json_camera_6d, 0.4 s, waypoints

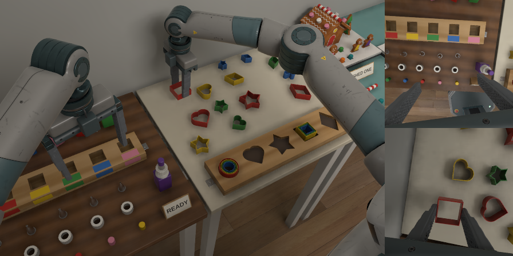R -41 -137 1145, -2 62 78, 55 66 -51, 54. L -212 61 735, -1 63 77, 76 -50 42, 128. Base. Camera 865, 2 -63 -78
{"right": {"position": [-0.041, -0.137, 1.145], "rotation": [0.837, -0.417, 0.355, 0.547, 0.660, -0.515], "gripper": 0.054}, "left": {"position": [-0.212, 0.061, 0.735], "rotation": [-0.650, -0.595, 0.473, 0.760, -0.496, 0.419], "gripper": 0.128}, "base": [0.000, 0.000, 0.000]}

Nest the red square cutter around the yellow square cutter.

{"right": {"position": [0.118, -0.099, 1.092], "rotation": [0.854, -0.392, 0.342, 0.520, 0.668, -0.532], "gripper": 0.051}, "left": {"position": [-0.211, 0.061, 0.735], "rotation": [-0.650, -0.596, 0.472, 0.760, -0.496, 0.420], "gripper": 0.128}, "base": [0.000, 0.000, 0.000]}
